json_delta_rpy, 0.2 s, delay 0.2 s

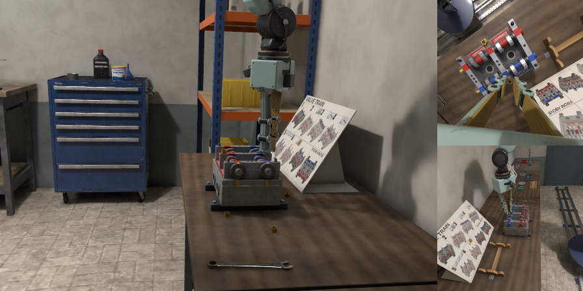R 222 -833 167, 0 0 -100, 77 -64 0, 20. Base. Camera -879 -543 427, 96 -13 -23, -12 -99 3

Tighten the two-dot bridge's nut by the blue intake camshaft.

{"arm": {"grip": 0.00}}
